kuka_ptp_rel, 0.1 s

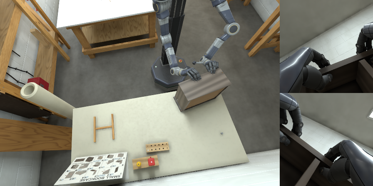R joints -22 20 25 52 150 -64 -168, 623 -70 1057, 95 31 6, -12 16 98, 10, tips 18 34 125, 22 59 126, 5 57 126, -12 54 121, -27 52 108. L joints 19 51 -121 55 -83 -92 151, 600 46 1054, 97 -25 7, 7 -1 -100, 10, tips 15 -36 123, 23 -61 126, 6 -61 125, -10 -43 56, -22 -42 51. Torso joints 689. Base. Camera 1052 -531 2031, -40 2 -91, 22 97 -8

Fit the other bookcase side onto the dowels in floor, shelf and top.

R: PTP_REL {A1 -0.06, A2 -0.02, A3 0.00, A4 0.07, A5 0.03, A6 0.05, A7 -0.03}
R: GRIP(13.0)
R: SET_thumb({thumb_x 0.0, thumb_y -1.4, thumb_z -0.1})
R: SET_index({index_x -0.2, index_y 1.3, index_z 0.2})
R: SET_middle({middle_x 0.0, middle_y 1.8, middle_z 0.2})
R: SET_ring({ring_x 0.0, ring_y 1.7, ring_z 0.2})
R: SET_little({little_x 0.0, little_y 1.1, little_z 0.1})
L: GRIP(13.1)
L: SET_thumb({thumb_x 0.0, thumb_y 1.7, thumb_z 0.1})
L: SET_index({index_x 0.2, index_y -1.6, index_z 0.2})
L: SET_middle({middle_x 0.2, middle_y -1.5, middle_z 0.2})
